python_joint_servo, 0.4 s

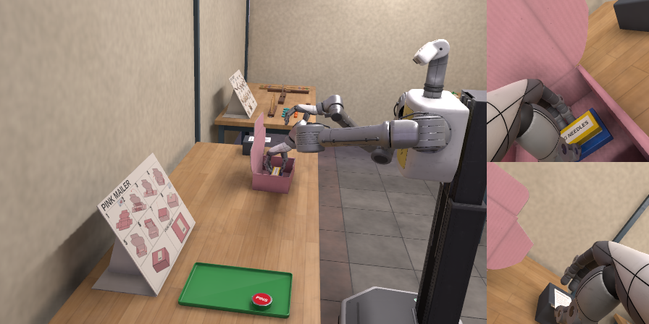R joints 5 39 9 132 25 -67 23, 592 -431 192, 53 0 -85, 85 0 53, 32, tips 15 27 134, 25 75 135, 7 75 136, -11 75 132. L joints 82 6 -91 83 43 -79 104, 626 -200 38, 0 0 -100, -100 0 0, 27, tips 15 -27 134, 25 -70 135, 7 -70 136, -11 -70 131. Torso joints 686. Base. Camera 376 1650 784, 20 -91 -36, -97 -22 3
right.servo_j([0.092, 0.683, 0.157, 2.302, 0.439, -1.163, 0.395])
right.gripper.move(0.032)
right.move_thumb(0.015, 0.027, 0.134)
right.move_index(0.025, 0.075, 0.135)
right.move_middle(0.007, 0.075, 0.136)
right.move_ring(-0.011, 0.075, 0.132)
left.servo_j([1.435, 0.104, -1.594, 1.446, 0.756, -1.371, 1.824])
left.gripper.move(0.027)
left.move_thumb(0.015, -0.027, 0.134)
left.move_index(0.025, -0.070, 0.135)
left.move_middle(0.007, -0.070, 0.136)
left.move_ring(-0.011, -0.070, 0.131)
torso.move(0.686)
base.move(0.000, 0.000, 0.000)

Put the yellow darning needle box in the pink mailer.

right.servo_j([0.093, 0.684, 0.157, 2.302, 0.440, -1.164, 0.395])
right.move_thumb(0.014, 0.027, 0.135)
left.servo_j([1.433, 0.102, -1.595, 1.442, 0.753, -1.369, 1.824])
left.gripper.move(0.034)
left.move_thumb(0.014, -0.023, 0.134)
left.move_index(0.025, -0.074, 0.136)
left.move_middle(0.007, -0.074, 0.136)
left.move_ring(-0.011, -0.074, 0.131)
